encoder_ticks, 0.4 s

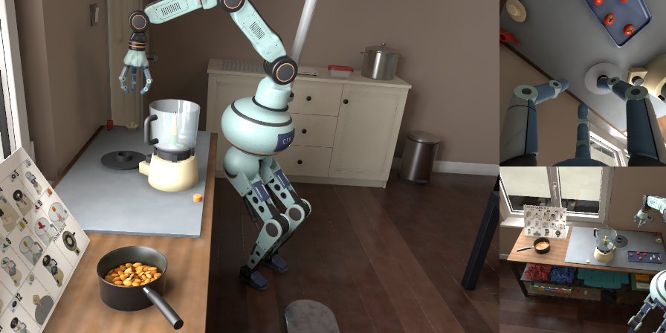R joints 125 44 77 10 61 -94, -370 -509 256, -3 -7 -100, 81 -58 1, 50, tips 0 -33 146, 28 17 146, -28 17 146. Torso joints 206. Base. Camera 931 -1665 694, -50 77 -39, 82 57 9
3474,2544,2925,2167,2747,974,50,0,-33,146,28,17,146,-28,17,146,206,0,0,2048

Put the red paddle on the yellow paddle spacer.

3564,2633,2843,2152,2750,921,50,0,-33,146,28,17,146,-28,17,146,206,0,0,2048
